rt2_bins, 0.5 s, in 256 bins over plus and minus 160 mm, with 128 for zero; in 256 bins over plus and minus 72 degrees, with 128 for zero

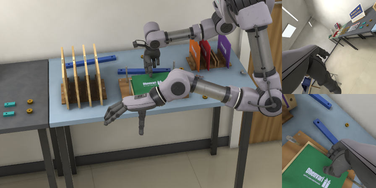R 291 -313 51, -4 49 -87, 7 -87 -50, 28, tips 15 26 124, 22 68 125, 5 68 125, -11 40 65, -27 38 59. L 432 343 297, 41 23 -89, -91 21 -36, 96, tips 15 12 123, 26 -105 124, 5 -106 125, -16 -106 122, -40 -102 103. Base. Camera 445 1501 1264, -5 -81 -59, -100 8 -3

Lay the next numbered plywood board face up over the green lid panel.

0 127 130 127 126 127 128 153 128 127 128 128 130 129 128 130 129 128 128 128 128 128 128 128 128 128 128 128 128 0 128 128 128 128 128 128 128 128 128 128 128 128 128 128 128 128 128 128
